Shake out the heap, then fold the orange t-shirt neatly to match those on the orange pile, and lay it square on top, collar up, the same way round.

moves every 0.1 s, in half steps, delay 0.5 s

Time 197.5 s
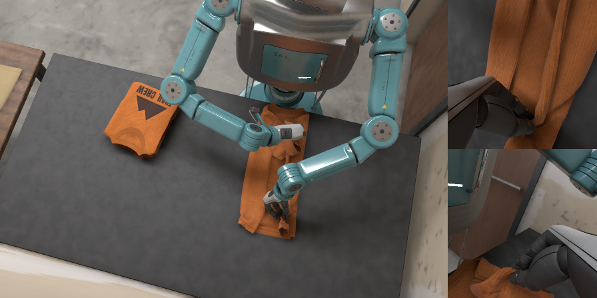C572 R559863390527590534596474493000t514537625i521549625m504547624e462829412 L546876320536574444579444476000t515463626i521447626m505447626e609809368

R528506496
R506502498
R480500503502500496500
R459498508505498490500
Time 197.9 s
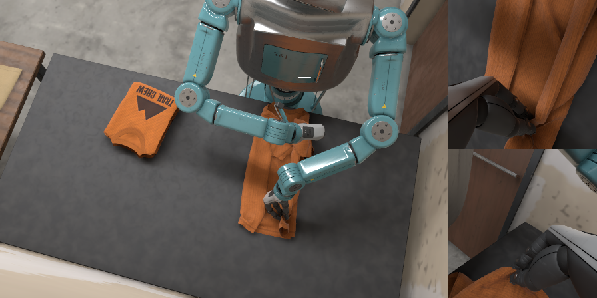C572 R573861388517594528598485489000t514537625i521549625m504547624e474823403 L546876320536575444579444476000t515463626i521447626m505447626e609809368

R445498511505494488500
R439500510505494486500
R433514512507494484500e442518539
R429526512509492483500
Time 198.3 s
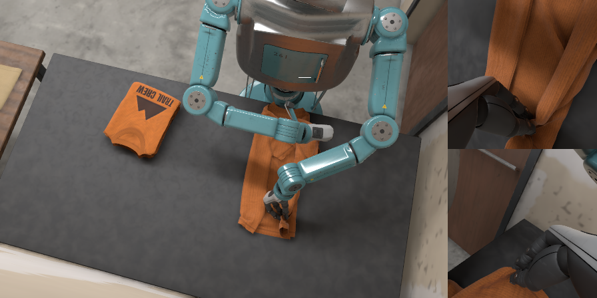C572 R577862387515595526599488488000t514537625i521549625m504547624e480822400 L546876320536575444579444476000t515463626i521447626m505447626e609809368

R435534510509490483500
R445536509509492483500
R456538505509492487500
R464538504509492489500
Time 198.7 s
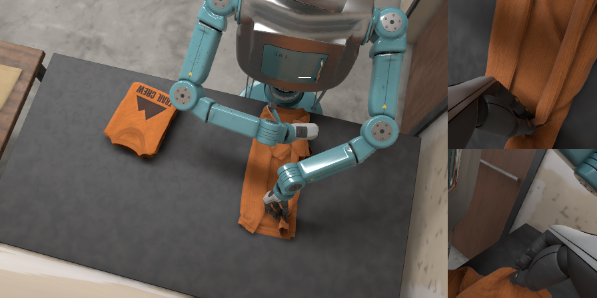C572 R564863389524592531597478491000t514537625i521549625m504547624e466826408 L546876320535575444579444476000t515463626i521447626m505447626e609809368

R476532503507494490500
R486526501506496492500
R494514502
R498504500500498500500
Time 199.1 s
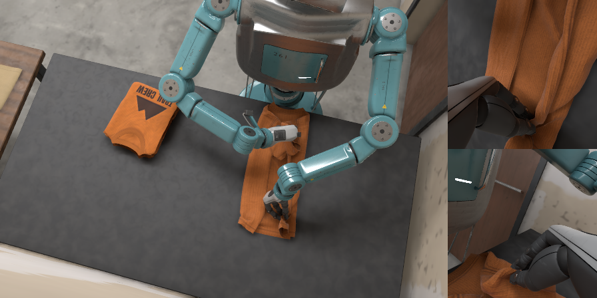C572 R552870392533586538594467495000t514537625i521549625m504547624e460832417 L546876320535575444579444476000t515463626i521447626m505447626e609809368

R500500500
hold
hold
hold
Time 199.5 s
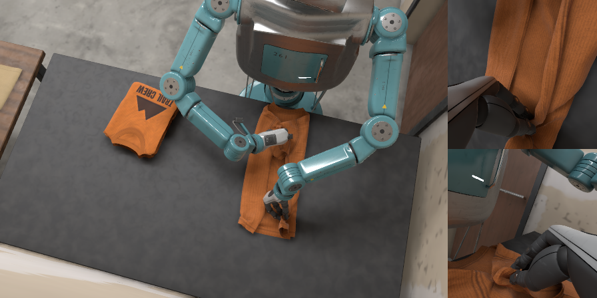C572 R549875392536583543592461496000t514537625i521549625m504547624e461836420 L546876320536575444579444476000t515463626i521447626m505447626e609809368

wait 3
Rm501497498
Rt503515495i499492497m501501499 Lt502482493i499510496m500503497
Rt502502498i500506500m500512501 Lt501497497i500495500m499493499
Rt501489499i500518501m500521501 Lt500511498i500485500m500484500
Rt501485500i500521500m500518501 Lt500515499i500482499m500483500
Rt501484500i499519499m500515500 Lt500517500i499484499m500487500
Rt500492500i499509499m500507500 Lt500509500i500493499m500495500
